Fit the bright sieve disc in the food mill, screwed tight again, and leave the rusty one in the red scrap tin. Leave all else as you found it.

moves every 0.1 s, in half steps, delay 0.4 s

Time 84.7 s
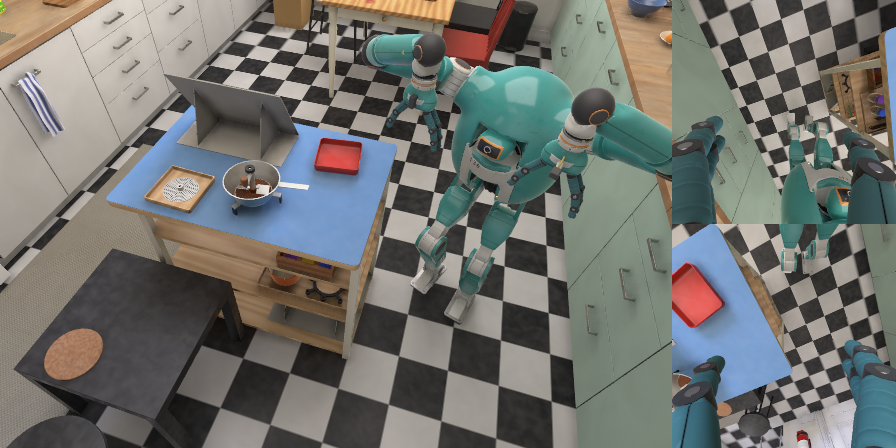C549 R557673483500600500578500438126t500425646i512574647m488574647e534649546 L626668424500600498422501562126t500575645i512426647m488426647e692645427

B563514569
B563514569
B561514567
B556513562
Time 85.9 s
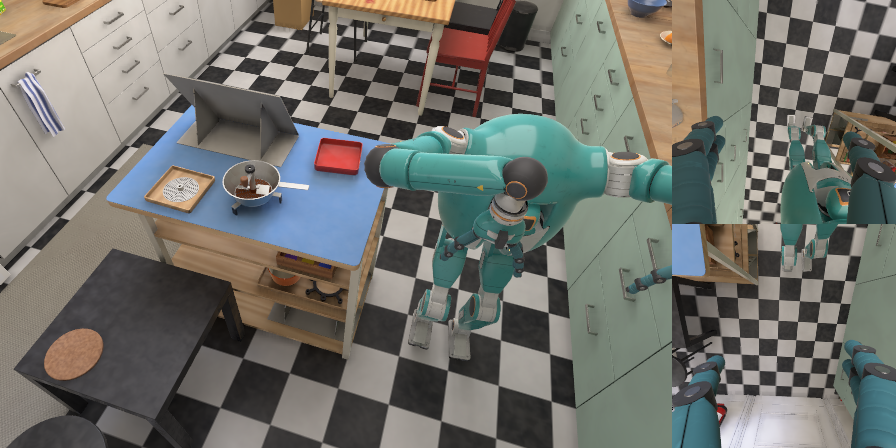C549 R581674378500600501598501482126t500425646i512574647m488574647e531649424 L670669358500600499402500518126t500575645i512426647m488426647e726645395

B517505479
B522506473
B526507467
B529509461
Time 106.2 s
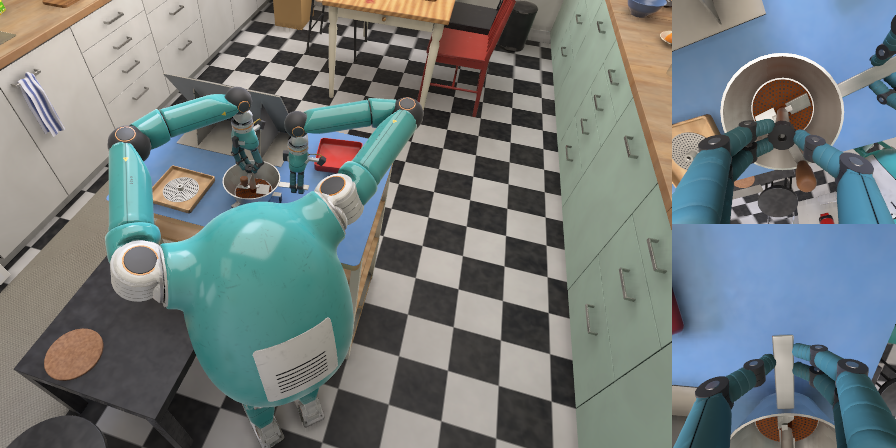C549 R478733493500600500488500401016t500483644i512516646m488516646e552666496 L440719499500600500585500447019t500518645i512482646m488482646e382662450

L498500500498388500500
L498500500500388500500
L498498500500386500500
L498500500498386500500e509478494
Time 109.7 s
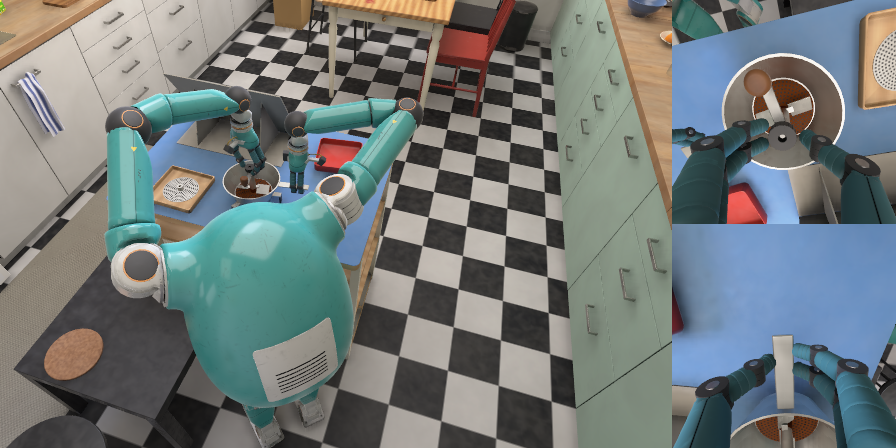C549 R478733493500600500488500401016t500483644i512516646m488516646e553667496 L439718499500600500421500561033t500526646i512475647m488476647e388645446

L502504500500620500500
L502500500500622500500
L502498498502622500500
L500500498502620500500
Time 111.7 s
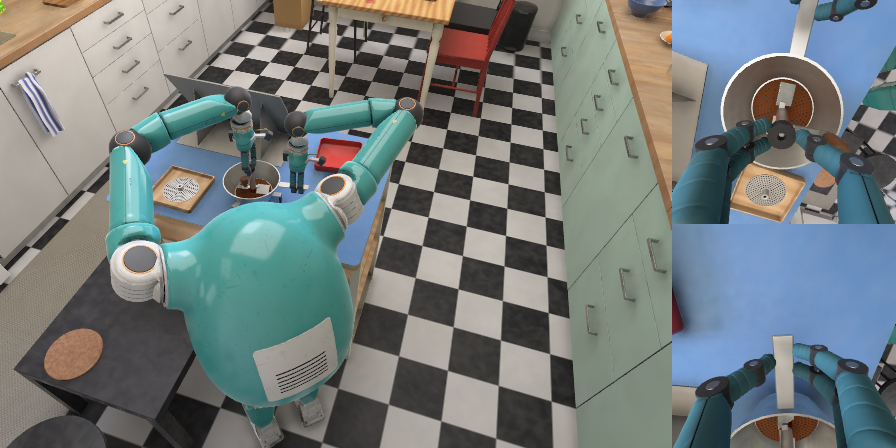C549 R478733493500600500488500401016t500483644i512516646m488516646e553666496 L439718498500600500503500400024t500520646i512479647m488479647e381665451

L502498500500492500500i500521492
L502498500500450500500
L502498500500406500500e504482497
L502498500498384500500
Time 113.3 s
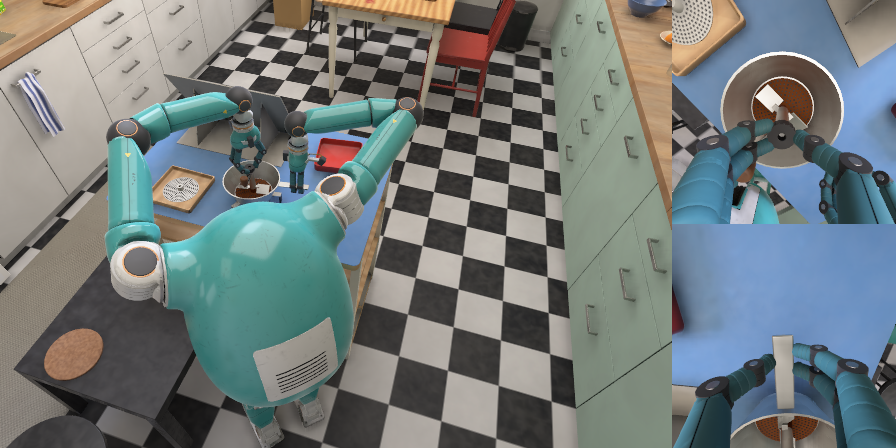C549 R478733493500600500488500401016t500483644i512516646m488516646e552666496 L440718499500600500575500566019t500518645i512481646m488483646e384656449

L495498497498378502500e510468488
L495500497498378502500
L495500497498380500500
L497500496498380500500
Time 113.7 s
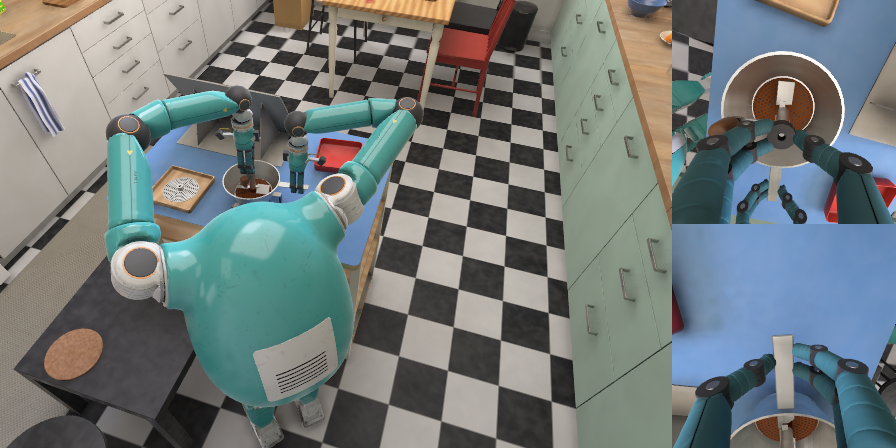C549 R478733493500600500488500401016t500483644i512516646m488516646e552666496 L440718499500600500495500600019t500517645i512481646m488483646e385652448

L497500496498378500500
L499500496498378500500
L499498496500388500500t500477489i500521492m500518493
L501498496500430502500t500492497i500507498m500506498
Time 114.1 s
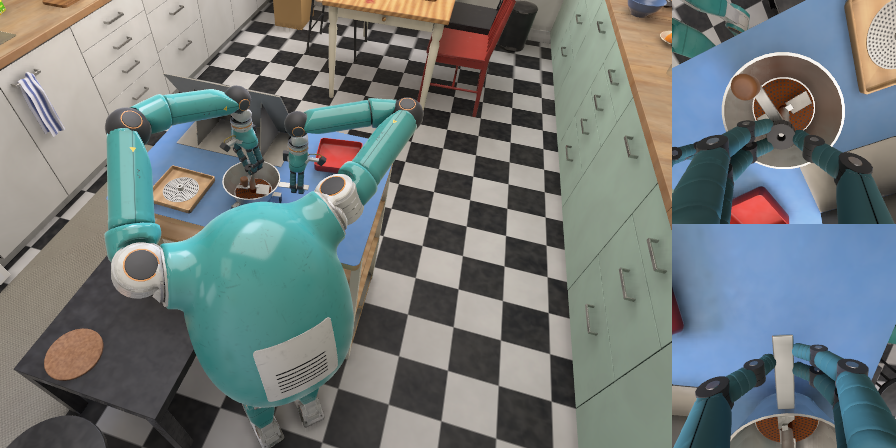C549 R478733493500600500488500401016t500483644i512516646m488516646e552667496 L439718499500600500419500559019t500517644i512480646m488482646e388646446

L502500498500474500500t500501500i500499500m500499500
Lt500502500i500498500m500498500
Lt500502500i500497500m500497500
Lt500503500i500496500m500497500
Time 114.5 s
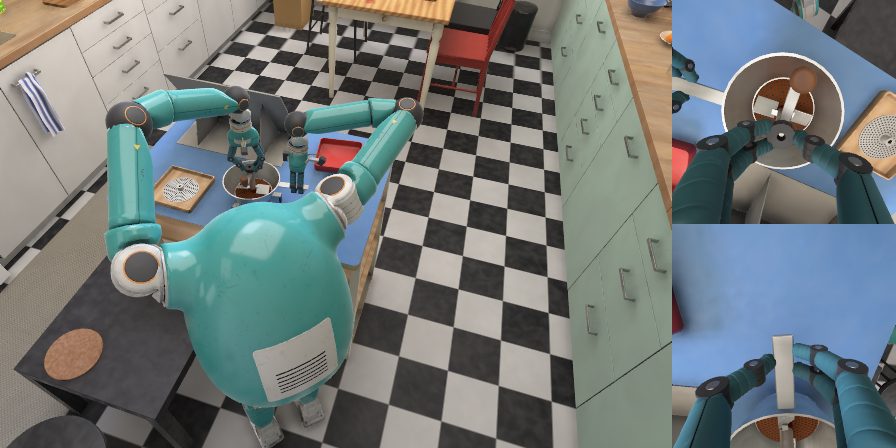C549 R478733493500600500488500401016t500483644i512516646m488516646e553667496 L439718499500600500402500479019t500517645i512480647m488482646e391641444

Lm500497500
Li500499500
Lt500502500
Lt500502500m500499500
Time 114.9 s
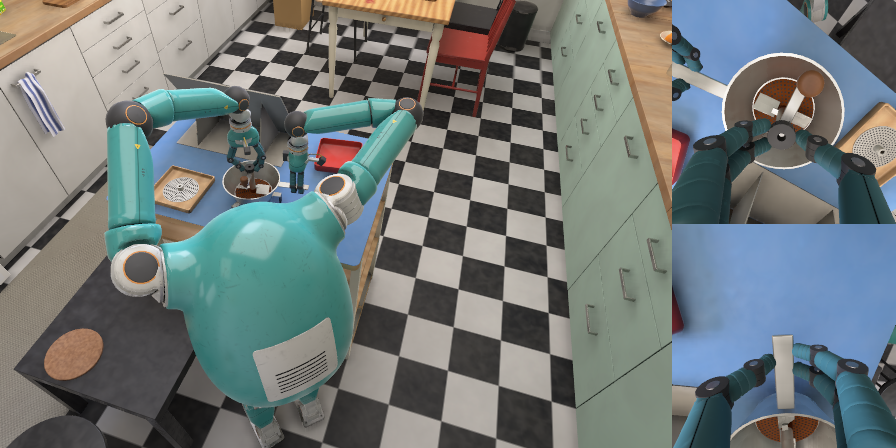C549 R478733493500600500488500401016t500483644i512516646m488516646e553667496 L439718499501600500403501475026t500521645i512477647m488479646e391640443

L500498500500508500500t500502500m500499500
L500498500500550500500t500502500m500499500
L500500502500594500500
L500500502500616500500
L500500502502620500500
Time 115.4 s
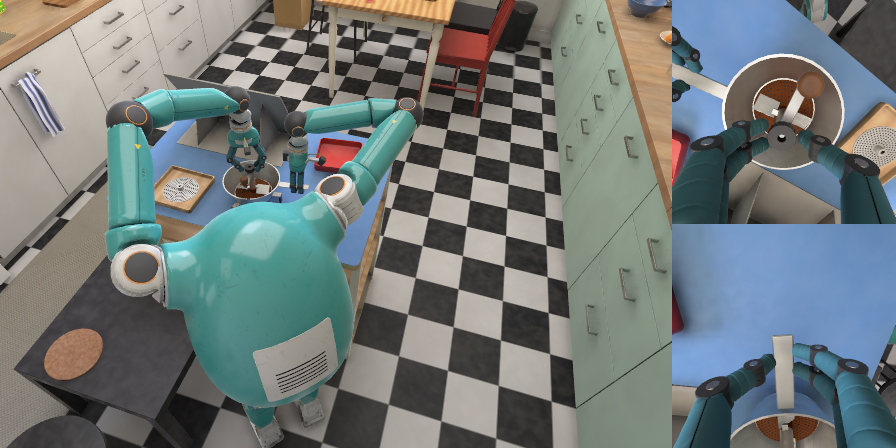C549 R478733493500600500488500401016t500483644i512516646m488516646e553667496 L439718498500600500403500476031t500524645i512475647m488476646e391640443

L500500502502620500500
L500500502502620500500e491520508
L502500502502622500500
L504500499502622500500
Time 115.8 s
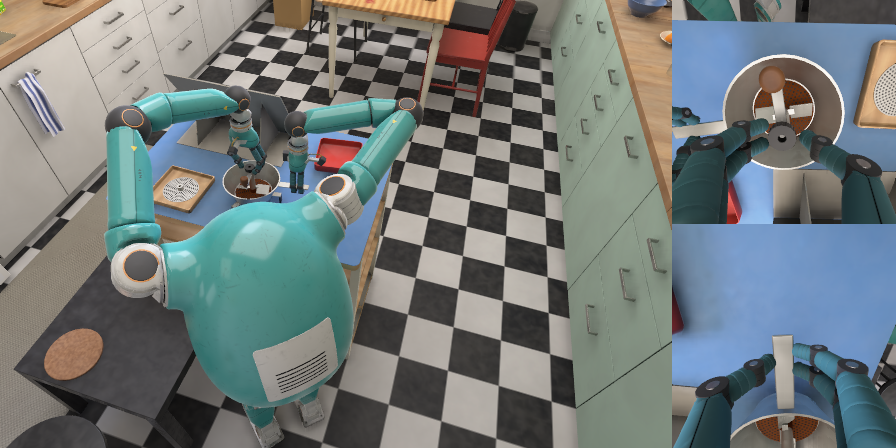C549 R478733493500600500488500401016t500483644i512516646m488516646e553667496 L439718499500600499409500543033t500526645i512475647m488476647e389644445

L502502500500622500500
L502500500502620500500
L502500500502620500500
L502500498502622500500
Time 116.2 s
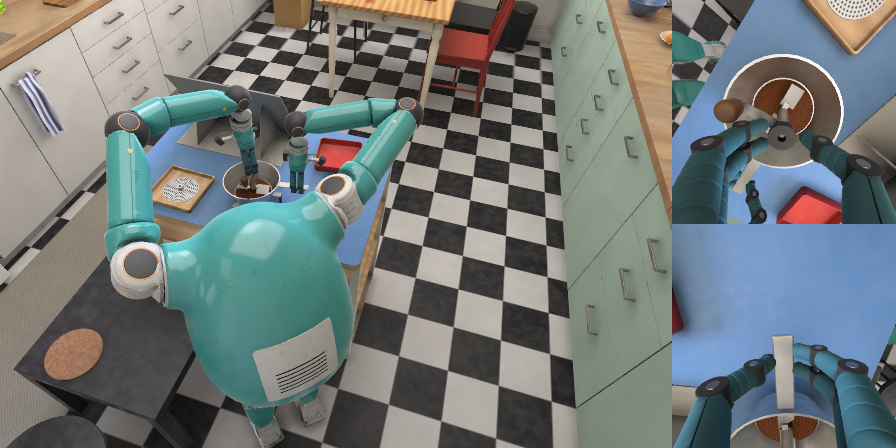C549 R478733493500600500488500401016t500483644i512516646m488516646e553666496 L439718499500600500477500597033t500526645i512475647m488476647e386649447

L502498498500622500500
L502500498500620500500e497516505
L502500498502620500500
L502500498502622500500
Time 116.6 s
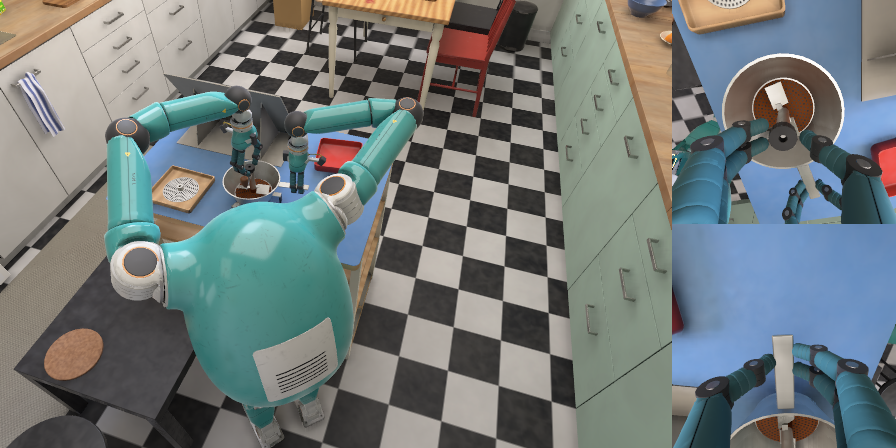C549 R478733493500600500488500401016t500483644i512516646m488516646e552666496 L440718499500600500561500579033t500526645i512475647m488476647e384655448

L500500498502620500500
L502500498500620500500
L500500498500622500500
L500500498500622500500e498508500
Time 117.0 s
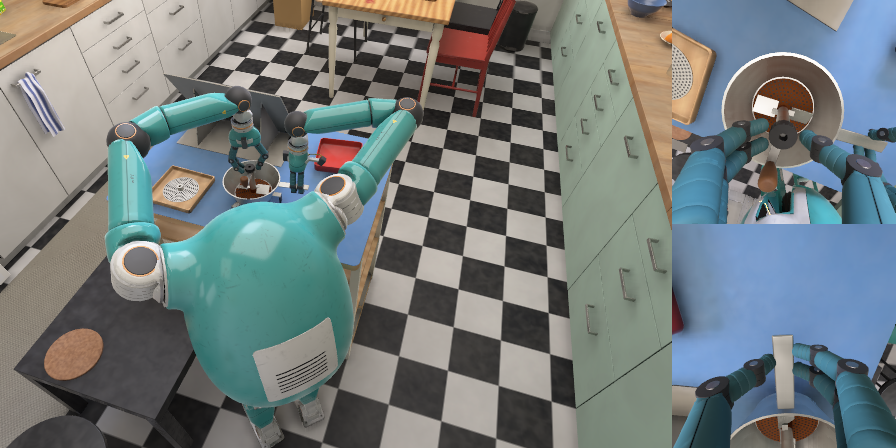C549 R478733493500600500488500401016t500483644i512516646m488516646e552667496 L440718498500600500600500501033t500526645i512475647m488476647e383659450

L498500498502620500500
L500498500502612500500t500497500i500505499m500504500
L498502500500572500500t500496500i500506500m500505500
L500500500t500496500m500505500
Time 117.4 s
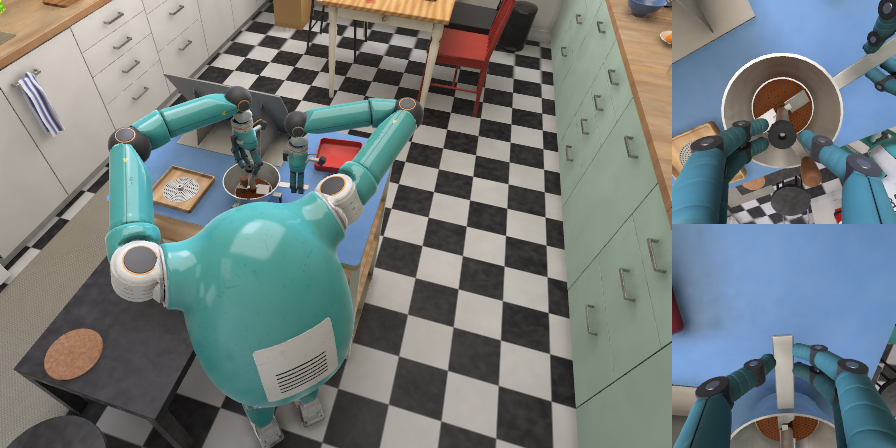C549 R478733493500600500488500401016t500483644i512516646m488516646e553666496 L440718498500600500563500422033t500526645i512475647m488476647e382663450

L500500500500504500500t500496500i500505500m500505500
Lt500496500i500500499m500505500
Lt500499501m500501500
Lt500489496i500511497m500509497
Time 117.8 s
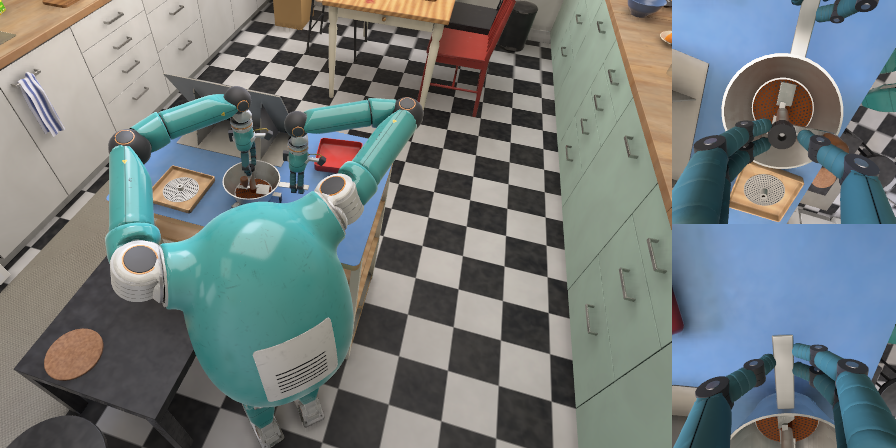C549 R478733493500600500488500401016t500483644i512516646m488516646e552666496 L439718498500600500503500400027t500523645i512479647m488479647e381664451

Lt500480491i500519494m500517493
Lt500478489i500520493m500519492
Lt500478490i500520493
Lm500518493
hold
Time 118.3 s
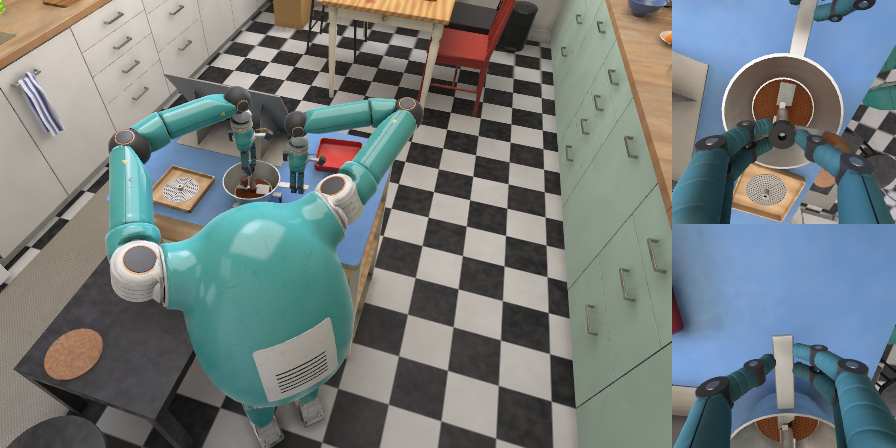C549 R478733493500600500488500401016t500483644i512516646m488516646e552666496 L439718498500600500503500400021t500519645i512481646m488482647e381664451

hold
L502500500498450500500
L502500500498400500500
L502500500500380500500t500477489i500520492m500520492
L502500500500380500500t500474487i500523491m500522491
L502500502498380500500t500471485i500525489m500524489
L500500502498378500500t500470483i500526488m500525488e507478497
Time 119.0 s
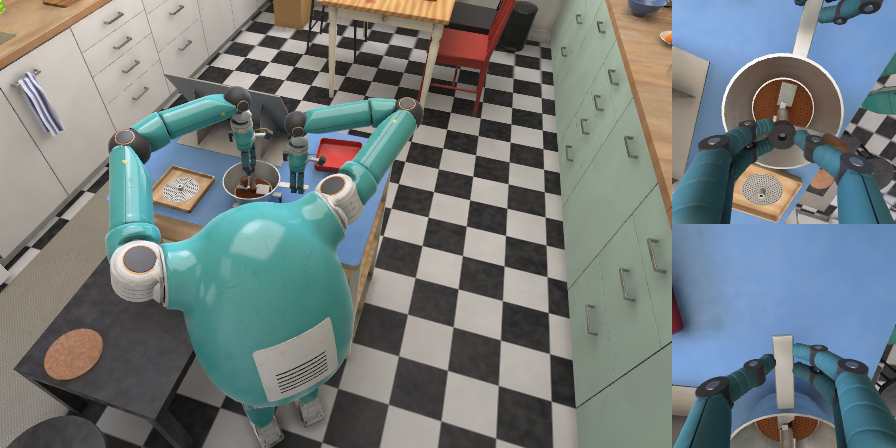C549 R478733493500600500488500401016t500483644i512516646m488516646e553666496 L439718498500600500517500401019t500519645i512482646m488482646e381664451

L500500502498378500500m500525489
L500498502500378500500i500526489
L498498502500380500500
L498500502500380500500
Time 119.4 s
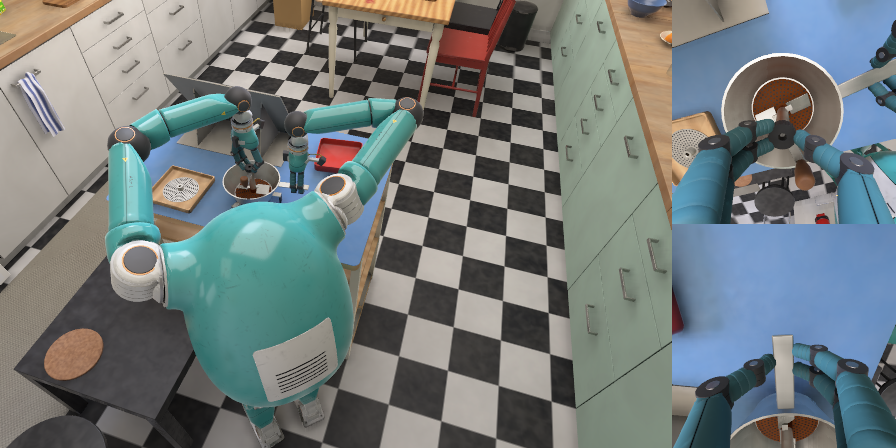C549 R478733493500600500488500401016t500483644i512516646m488516646e553666496 L440718498500600500587500450019t500518645i512482646m488483646e382662450

L498500502498378500500
L496500501498378500500
L496500501500378500500
L496500501500378500500e506472491
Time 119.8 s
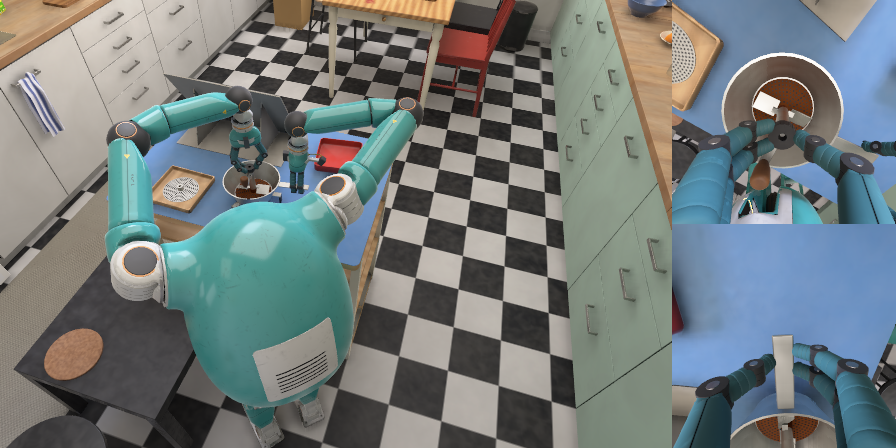C549 R478733493500600500488500401016t500483644i512516646m488516646e552666496 L440718499500600500593500537019t500518644i512482646m488483646e383657449

L496500499498378500500
L496500499498378500500
L496500499500380500500
L495500497500380500500
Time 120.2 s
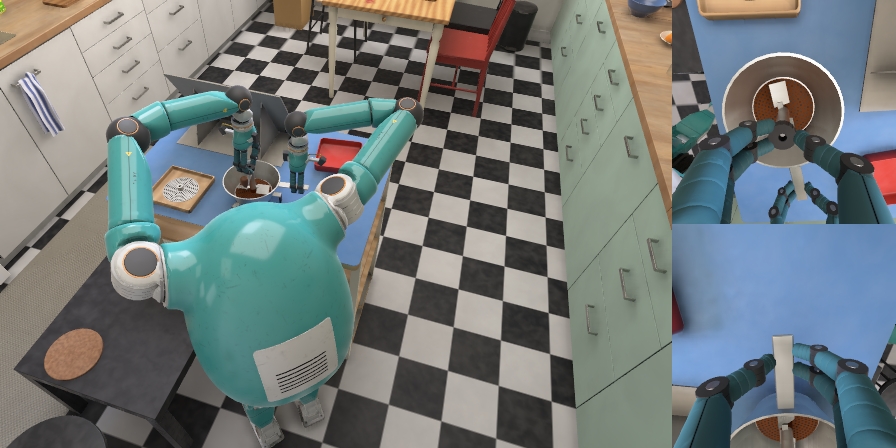C549 R478733493500600500488500401016t500483644i512516646m488516646e552666496 L440718499500600500529500596019t500518644i512482646m488483646e384654448

L497500496498378500500
L497500496498378500500
L497500496498380500500
L499500496498388500500t500477489i500520492m500520492
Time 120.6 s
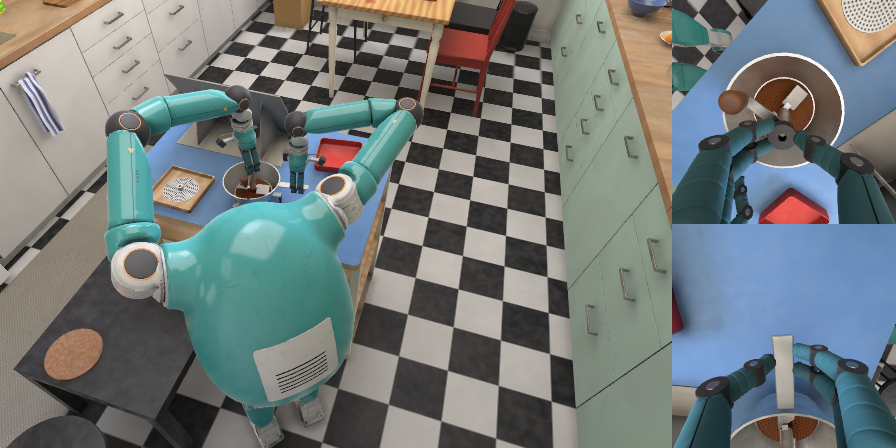C549 R478733493500600500488500401016t500483644i512516646m488516646e552666496 L439718499500600500443500582019t500518644i512482646m488483646e387648446

L499500496498428502500t500492497i500507498m500507498
L500500498t500501500i500499500m500499500
L500500498500496500500t500502500i500498500m500498500
Lt500503500i500498500m500497500
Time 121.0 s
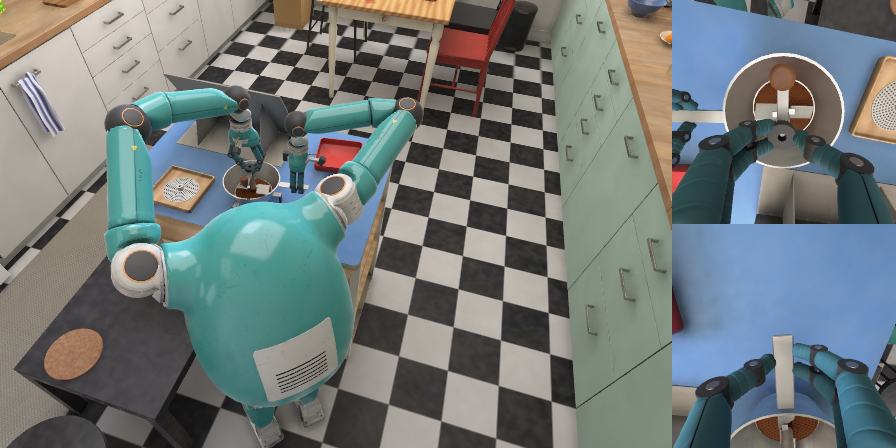C549 R478733493500600500488500401016t500483644i512516646m488516646e552666496 L439718499501600500400501506019t500518644i512482646m488482646e389643444

Lt500504500i500497500m500497500
Lt500503500
Lt500501500
L500500500500508500500i500498499m500498499
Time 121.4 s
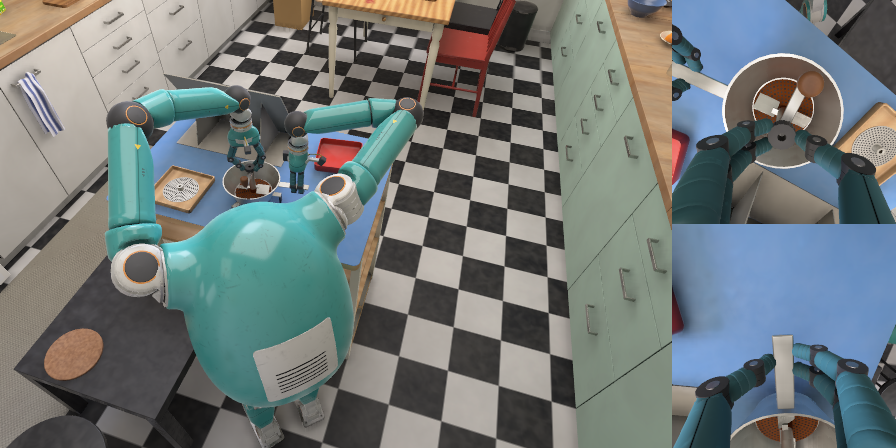C549 R478733493500600500488500401016t500483644i512516646m488516646e552666496 L439718499500600500403500474023t500520645i512480647m488480647e391641444

L500500500500550500500t500501501i500498500m500498500
L500500502500596500500t500502501
L500500502502616500500e485522509
L500500502502620500500
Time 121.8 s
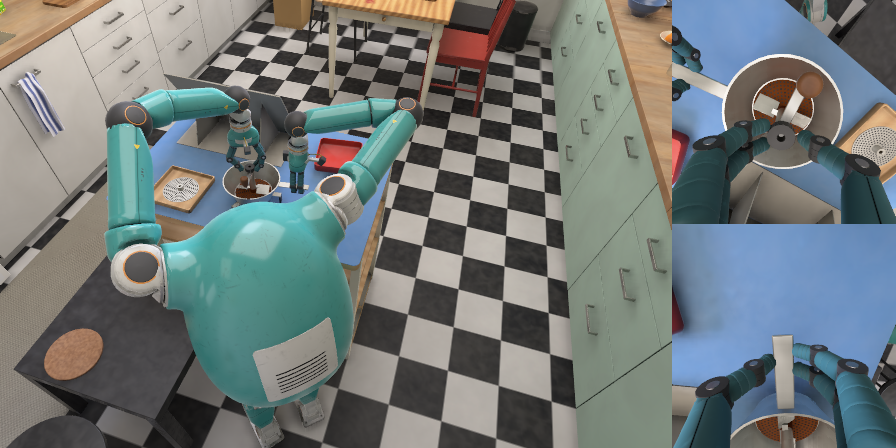C549 R478733493500600500488500401016t500483644i512516646m488516646e552666496 L439718498500600500403500474029t500523645i512477647m488477647e391641444

L502500502502622500500t500501500
L502502502500622500500
L502500502500620500500
L502500500502620500500
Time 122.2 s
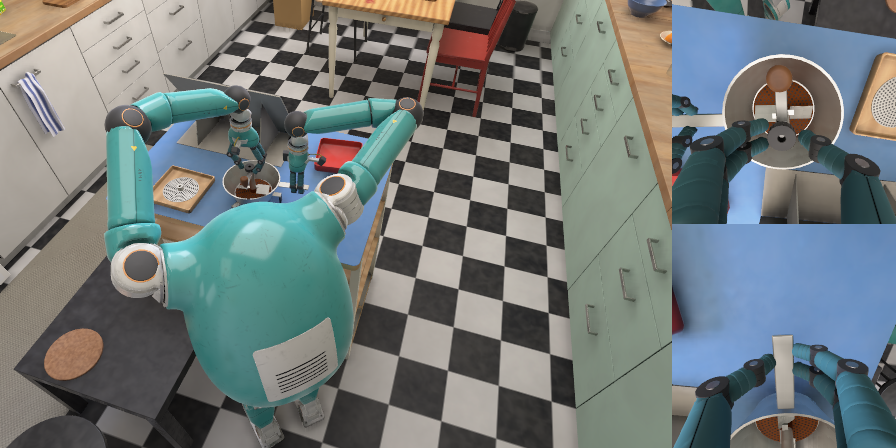C549 R478733493500600500488500401016t500483644i512516646m488516646e553666496 L439718499500600500405500532032t500525645i512475647m488476647e388644445

L502500500502622500500
L502500500502622500500
L502500500500620500500e495518505
L502500498500620500500
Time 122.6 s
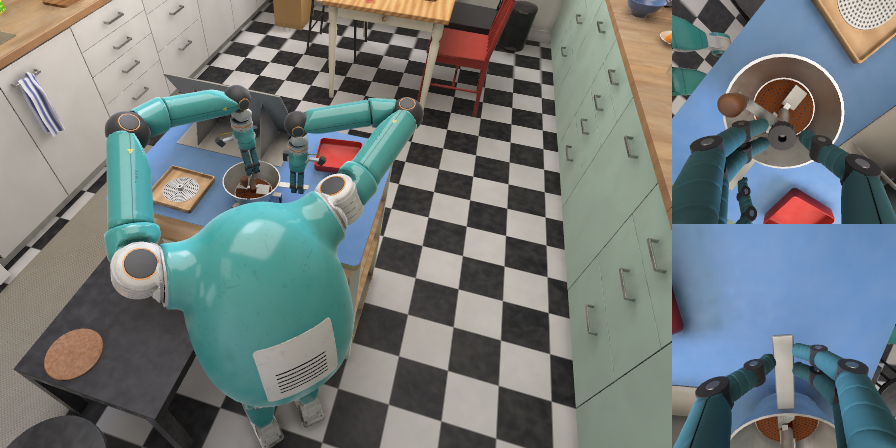C549 R478733493500600500488500401016t500483644i512516646m488516646e552666496 L439718499500600500466500594033t500526645i512475647m488476647e386650447

L502500498502622500500
L502500498502622500500
L502500498502622500500
L502500498500622500500e498510502
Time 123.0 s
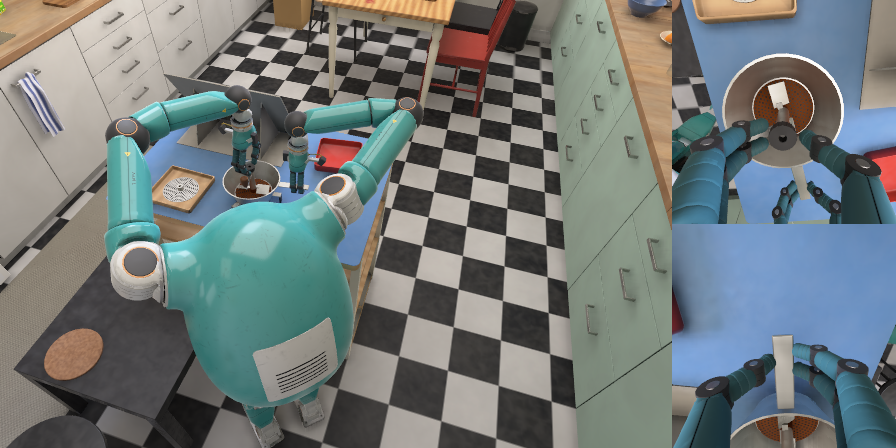C549 R478733493500600500488500401016t500483644i512516646m488516646e553666496 L440718499500600500552500585033t500526645i512475647m488476647e384655449

L500500498500620500500
L500500498500620500500
L500502498502622500500
L500500498502622500500
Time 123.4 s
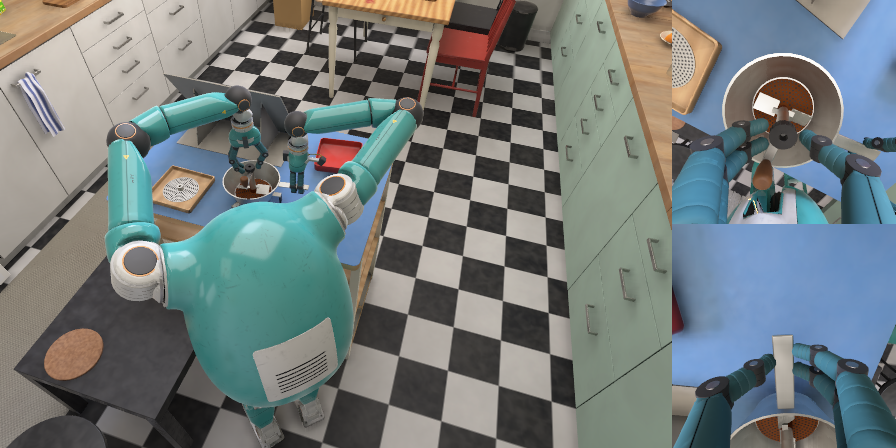C549 R478733493500600500488500401016t500483644i512516646m488516646e553666496 L440718499500600500599500512033t500526645i512475647m488476647e382659450

L498500498500620500500
L498500500500620500500
L498500500500622500500
L500500500500614500500t500496500i500505500m500505500
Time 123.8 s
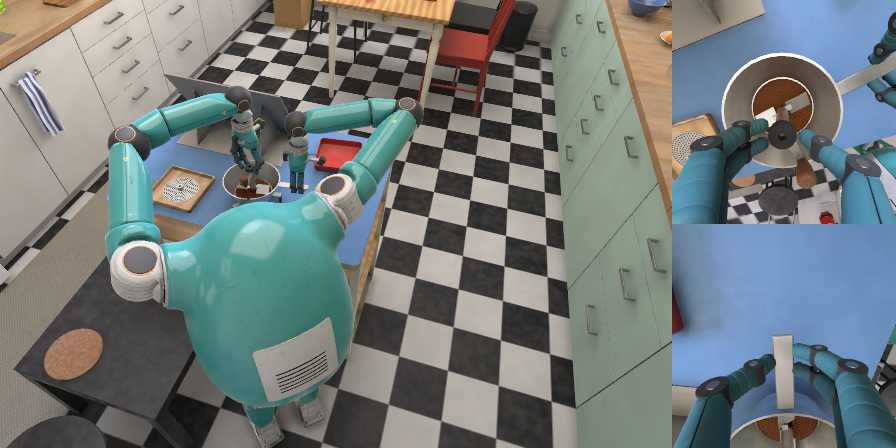C549 R478733493500600500488500401016t500483644i512516646m488516646e552666496 L440718498500600500571500430033t500526645i512475647m488476647e382662450

L500498500500572500500t500495500
Lt500495500i500506500m500506500
Lt500495500i500506500m500506500
Lt500495500i500501500m500501500
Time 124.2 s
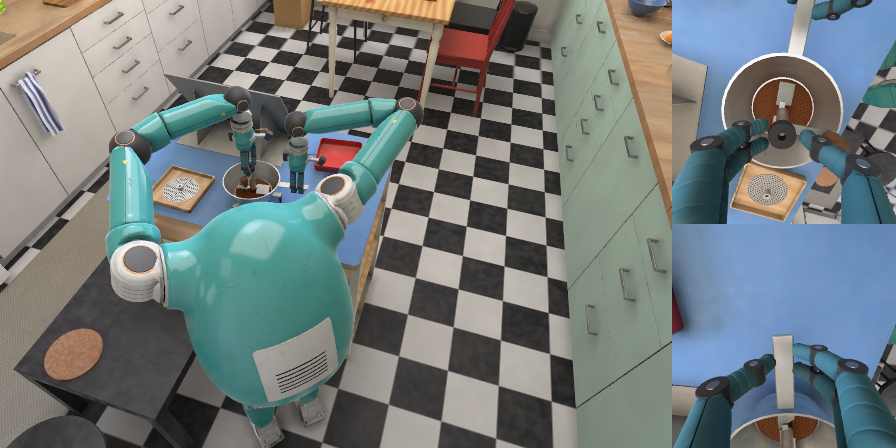C549 R478733493500600500488500401016t500483644i512516646m488516646e553666496 L439718498500600500489500401033t500526645i512475647m488476647e381666451

L500500500500500500500t500494498i500506498m500505498
Lt500482492i500516494m500515494
L500502500t500472485i500525489m500525489
L500500500500492500500t500469482i500527487m500526488
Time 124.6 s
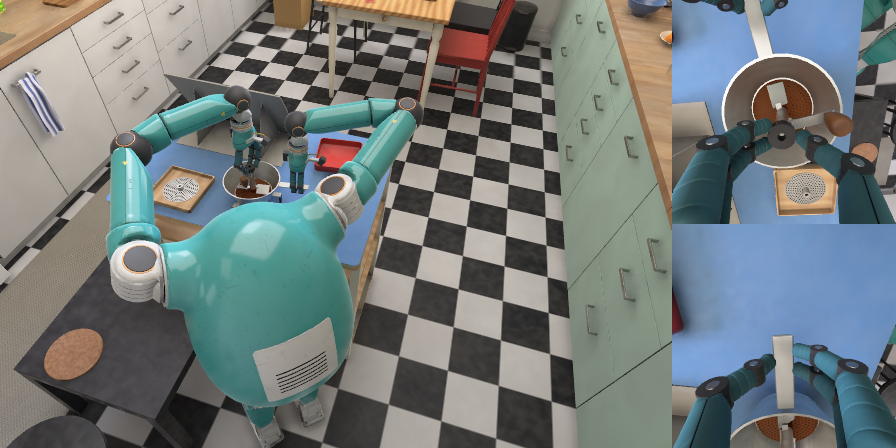C549 R478733493500600500488500401016t500483644i512516646m488516646e553666496 L439718498500600500459500409023t500520646i512480648m488480647e381666451

L500500500500450500500t500469483i500527488m500526489
L502498500500406500500e499484496
L502498500500384500500
L502498500500380500500
L500500500498378500500
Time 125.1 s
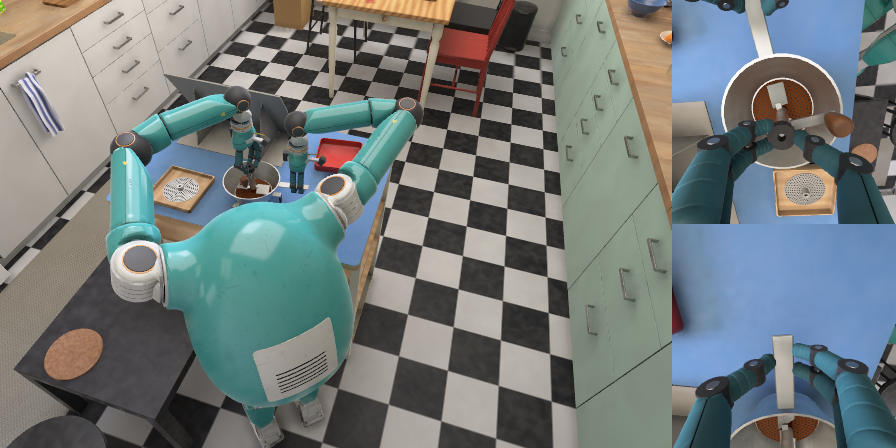C549 R478733493500600500488500401016t500483644i512516646m488516646e552666496 L439718498500600500461500408019t500518645i512481646m488482646e381667451

L500500502498378500500
L500500502498378500500
L500500502500378500500
L498500502500378500500
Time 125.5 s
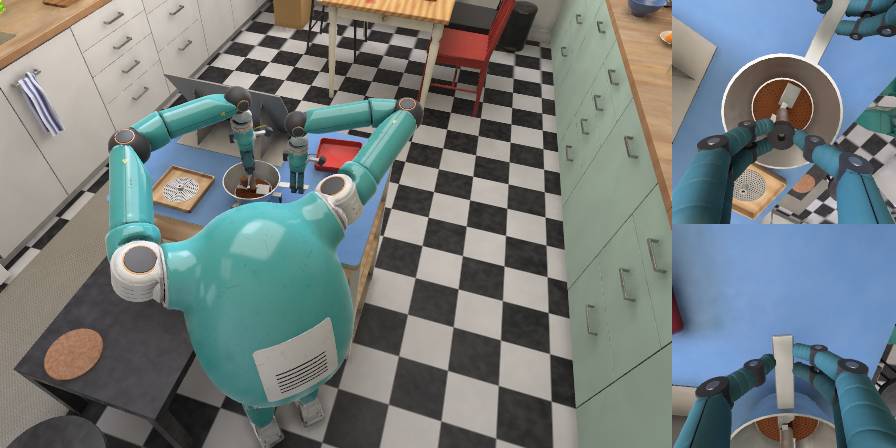C549 R478733493500600500488500401016t500483644i512516646m488516646e552667496 L440718498500600500537500407019t500518645i512481646m488482646e381664450

L498500502498378500500e507476495
L498500500498378500500
L498500500498378500500
L498500500498378500500
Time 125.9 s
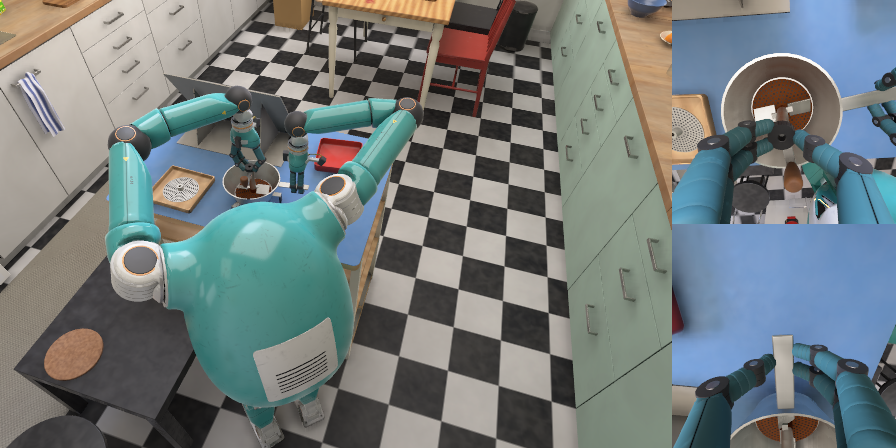C549 R478733493500600500488500401016t500483644i512516646m488516646e552667496 L440718498500600500596500471019t500518645i512482646m488482646e382661450

L496500501498380500500
L496500501500380500500
L496500499500378502500
L496500499498378502500
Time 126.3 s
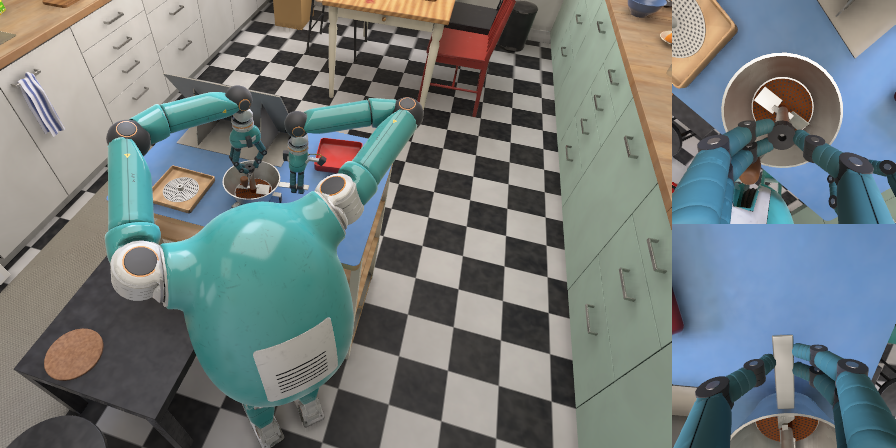C549 R478733493500600500488500401016t500483644i512516646m488516646e552666496 L440718499500600500582500557019t500518645i512482646m488482646e383656449

L498500498498378500500
L497500496498378500500e510472490
L497500496500380500500
L497500496498380500500
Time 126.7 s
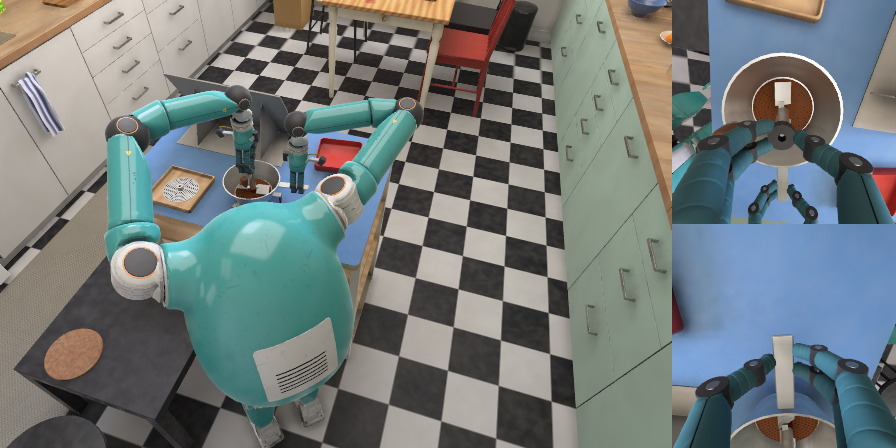C549 R478733493500600500488500401016t500483644i512516646m488516646e552666496 L440718499500600500507500600019t500518645i512482646m488482646e385652448

L497500496498378500500
L500496498498378500500
L500492498498388500500
L500490498500428500500
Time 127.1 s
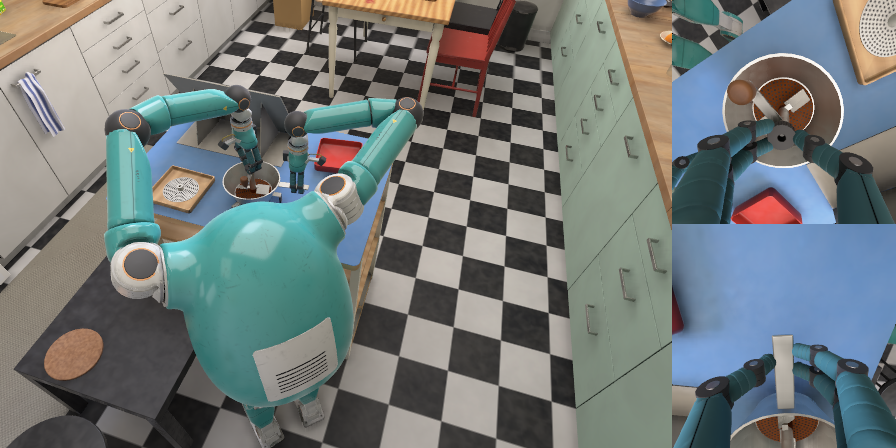C549 R478733493500600500488500401016t500483644i512516646m488516646e553666496 L439718499500600500426500567019t500518645i512482646m488482646e387647446

hold
hold
hold
L500488500
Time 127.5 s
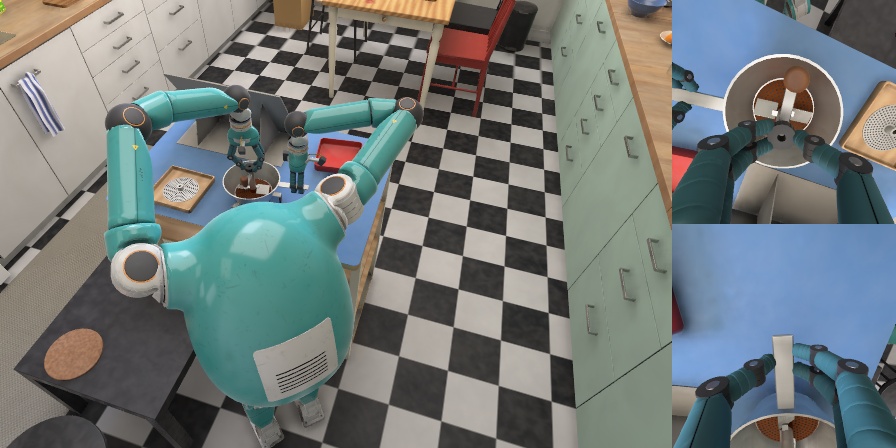C549 R478733493500600500488500401016t500483644i512516646m488516646e552666496 L439717499500600500401500486019t500518645i512481646m488482646e390642444

L498474498
L489460494500510500500
L473456487500522500500
L446466474500542500500
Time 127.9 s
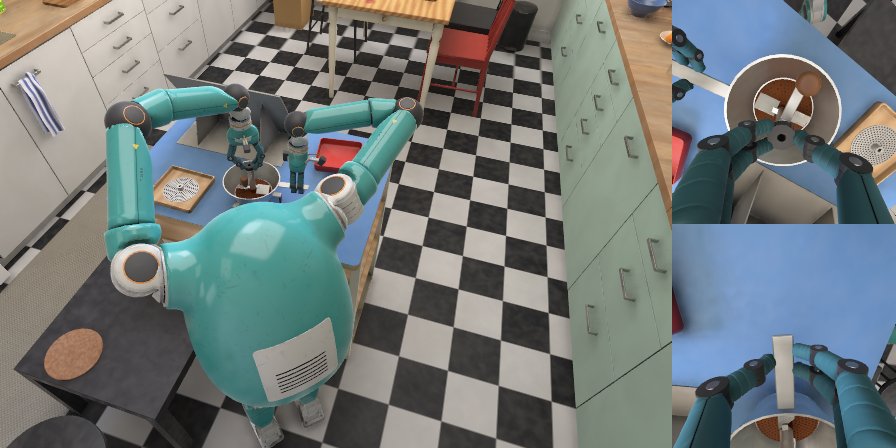C549 R478733493500600500488500401016t500483644i512516646m488516646e553666496 L439716498500600500403500475019t500518645i512481646m488482646e390640443

L424484462500560500500
L411500458500570500500
L411512458500574500500
L419532460500574500500e422518464
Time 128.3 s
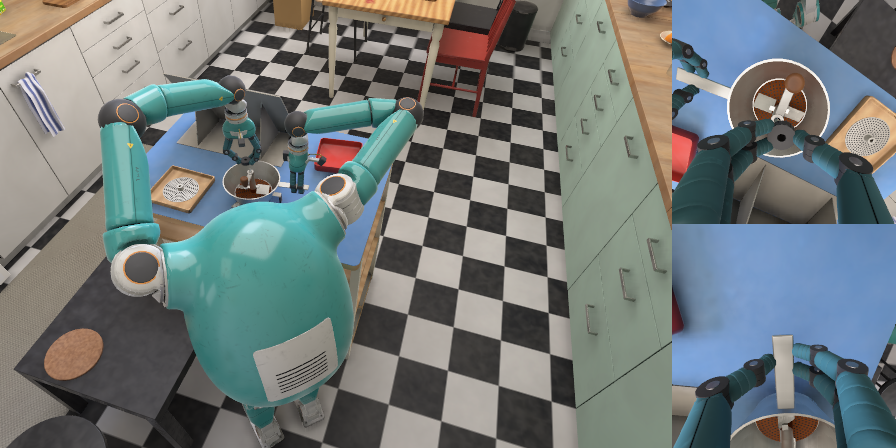C549 R478733493500600500488500401016t500483644i512516646m488516646e553666496 L436709497500600500402500483019t500518645i512481646m488482646e388637441

L430552464500576500500
L446574474500576500500
L464588480500576500500
L482598489500574502500
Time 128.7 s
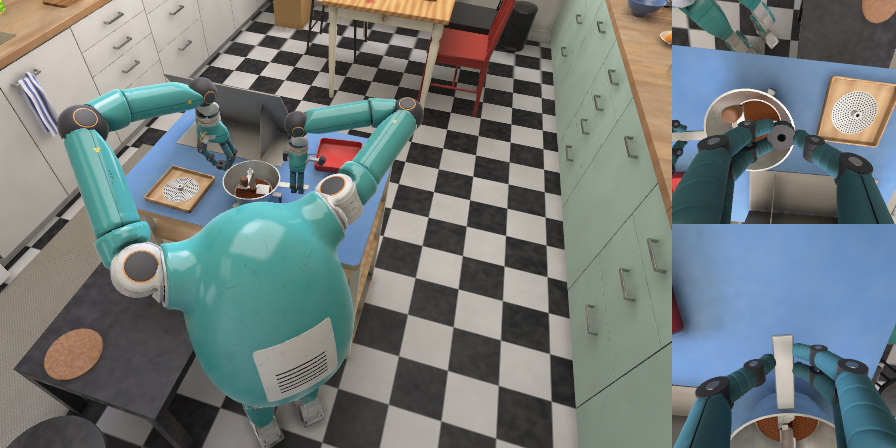C549 R478733493500600500488500401016t500483644i512516646m488516646e553666496 L418708489500600500405500531019t500518645i512481646m488482646e369638433

L493600495500572502500
L500594498500564500500
L500582498502552500500
L500562500502534500500e501530514
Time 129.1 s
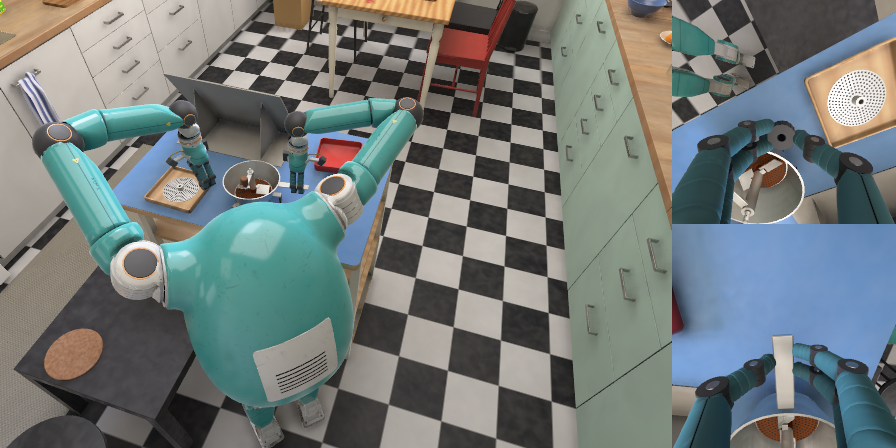C549 R478733493500600500488500401016t500483644i512516646m488516646e553666496 L406723483501600500436501577019t500518645i512481646m488482646e356646430

L500542500500516500500
L500524500
L500514500t500477489i500520492m500520492
Lt500492497i500507498m500507498
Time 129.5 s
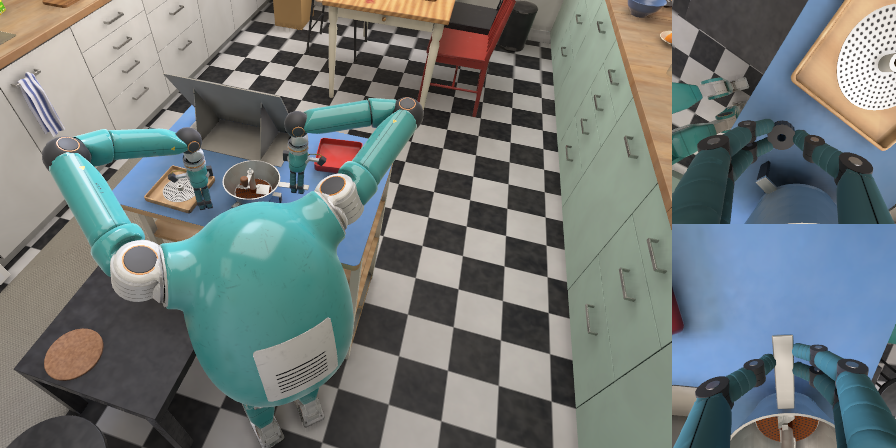C549 R478733493500600500488500401016t500483644i512516646m488516646e553666496 L405743483500600500479500598019t500518645i512481646m488482646e354659434

Lt500501500i500499500m500499500
Lt500502500i500498500m500498500
Lt500502500i500497500m500497500
Lt500503500i500496500m500496500
